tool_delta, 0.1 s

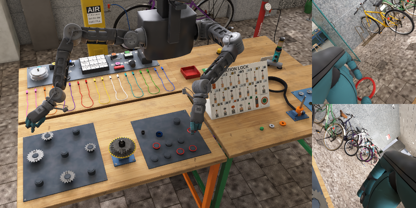R -622 1133 1096, -44 88 -20, -47 -41 -78, 0, tips 21 44 81, 18 48 125, 6 43 74, -10 40 66. L 192 1056 1025, -8 98 -19, 12 19 97, 23, tips 16 -20 107, 17 -72 108, 6 -45 62, -10 -43 56. Base. Camera 1303, 1 65 76, 100 -2 0

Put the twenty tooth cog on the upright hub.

R492497504503490489500t500500500i500500500m500500500 L500500500500500500485t500494498i501508497m500500500r500500500 B500500500
